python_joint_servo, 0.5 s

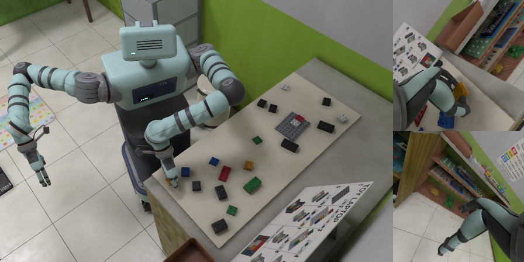R joints -56 50 66 134 107 -63 11, 264 -499 823, 0 0 -100, 100 0 0, 81, tips 13 -10 103, 18 89 104, 3 90 105. L joints 127 26 -93 102 -140 100 -96, 506 -78 853, -1 0 -100, -99 -14 1, 16, tips 14 -19 90, 14 -59 92, 5 -36 57. Torso joints 112. Base. Camera 1049 -216 1892, -55 24 -80, 41 91 0
right.servo_j([-0.978, 0.874, 1.149, 2.337, 1.865, -1.096, 0.190])
right.gripper.move(0.081)
right.move_thumb(0.013, -0.010, 0.103)
right.move_index(0.018, 0.089, 0.104)
right.move_middle(0.003, 0.090, 0.105)
left.servo_j([2.209, 0.459, -1.621, 1.776, -2.439, 1.741, -1.684])
left.gripper.move(0.016)
left.move_thumb(0.014, -0.019, 0.090)
left.move_index(0.014, -0.059, 0.092)
left.move_middle(0.005, -0.036, 0.057)
torso.move(0.112)
base.move(0.000, 0.000, 0.000)

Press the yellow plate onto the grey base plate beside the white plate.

right.servo_j([-0.979, 0.874, 1.149, 2.338, 1.864, -1.096, 0.192])
left.servo_j([2.212, 0.549, -1.627, 1.843, -2.431, 1.728, -1.696])
left.gripper.move(0.014)
left.move_thumb(0.013, -0.020, 0.090)
left.move_index(0.014, -0.057, 0.091)
